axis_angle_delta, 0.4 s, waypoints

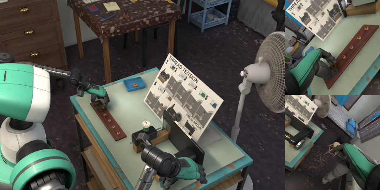R 407 -436 350, 0 0 -100, 100 0 0, 96, tips 15 -12 123, 21 106 124, 4 106 125, -13 107 122, -28 104 102. L 461 323 43, 1 0 -100, -94 34 -1, 17, tips 16 -30 124, 25 -62 126, 7 -62 126, -10 -40 61, -21 -40 55. Base. Camera -6 -906 1222, 38 66 -65, 87 -50 0

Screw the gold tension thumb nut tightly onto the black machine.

right position: 0.0 0.0 0.0
left position: -0.1 -0.1 1.4; rotation: 0.09 0.99 0.05 0.1; gripper: 0.2; thumb: 0.1 -0.9 -0.2; index: -0.2 0.6 -0.2; middle: -0.1 0.5 -0.2; ring: 0.0 -0.1 -0.4; little: 0.0 -0.1 -0.3
base: 0.0 0.0 0.0
